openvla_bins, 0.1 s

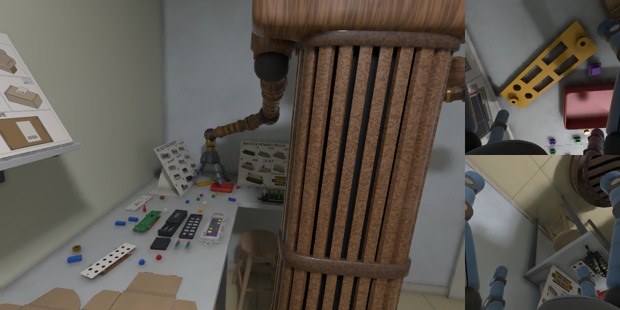R 740 12 1259, -4 97 22, -100 -6 8, 195, tips 0 -110 179, 109 0 179, 0 109 179, -109 0 179. L -147 149 1618, -4 97 22, 86 -8 50, 190, tips 0 105 179, 144 0 160, 0 -105 179, -145 0 158. Base. Camera 553, 4 -97 -23

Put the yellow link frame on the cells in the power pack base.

128 128 128 128 128 128 255 128 128 128 128 128 128 128 128 128 128 128 128 128 133 129 128 128 128 249 128 128 128 128 128 128 128 128 128 128 128 128 128 128 128
